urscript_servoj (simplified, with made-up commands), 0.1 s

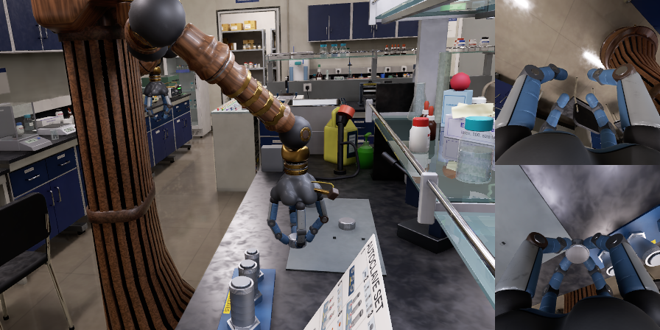R joints 81 97 -130 112 80 -50 -148, 473 -552 119, 1 0 -100, -100 1 -1, 40, tips 0 -29 178, 29 0 178, 0 30 178, -30 0 178. L joints -8 -57 96 132 68 -115 108, -55 635 284, 0 0 -100, 90 -43 0, 60, tips 0 40 179, 39 0 178, 0 -39 178, -39 0 178. Torso joints 515. Base. Camera 307 -1538 606, 4 96 -27, 100 -6 -4
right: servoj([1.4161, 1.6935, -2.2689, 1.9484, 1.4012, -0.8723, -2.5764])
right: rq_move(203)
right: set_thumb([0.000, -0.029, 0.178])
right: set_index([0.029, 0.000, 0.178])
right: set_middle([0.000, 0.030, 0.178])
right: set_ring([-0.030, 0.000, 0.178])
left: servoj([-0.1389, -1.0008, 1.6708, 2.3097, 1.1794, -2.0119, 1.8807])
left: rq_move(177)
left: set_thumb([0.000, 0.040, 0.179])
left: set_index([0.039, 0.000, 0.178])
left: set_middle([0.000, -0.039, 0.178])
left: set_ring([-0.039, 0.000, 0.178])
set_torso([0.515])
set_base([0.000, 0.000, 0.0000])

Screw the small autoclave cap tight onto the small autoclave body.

right: servoj([1.5047, 1.7488, -2.2920, 2.0491, 1.3824, -0.8482, -2.6593])
right: rq_move(222)
right: set_thumb([0.000, -0.002, 0.161])
right: set_index([-0.009, 0.000, 0.153])
right: set_middle([0.000, -0.011, 0.152])
right: set_ring([0.011, 0.000, 0.151])
left: servoj([-0.1380, -0.9995, 1.6674, 2.3082, 1.1760, -2.0101, 1.8790])
left: set_thumb([0.000, 0.040, 0.178])
left: set_index([0.040, 0.000, 0.179])
left: set_middle([0.000, -0.040, 0.179])
left: set_ring([-0.040, 0.000, 0.179])
set_torso([0.516])
set_base([0.000, 0.000, 0.0001])
